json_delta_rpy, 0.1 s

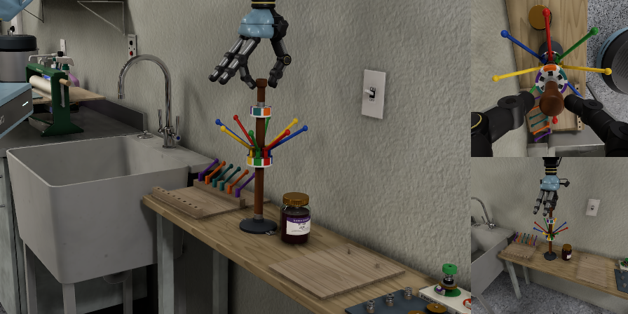R 763 166 397, 1 0 -100, -93 -37 -1, 35, tips 0 -30 176, 30 123 158, 0 28 178, -30 122 159. Camera 579 -1423 612, 7 96 -25, 100 -7 1

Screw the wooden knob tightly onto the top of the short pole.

{"arm": {"position": {"x": -0.5, "y": 0.0, "z": 0.6}, "rotation": {"roll": 0.0, "pitch": 0.0, "yaw": -0.7}, "grip": 0.22, "middle": {"middle_x": 0.0, "middle_y": -1.9, "middle_z": -0.1}, "ring": {"ring_x": 0.0, "ring_y": -0.9, "ring_z": 1.9}}}
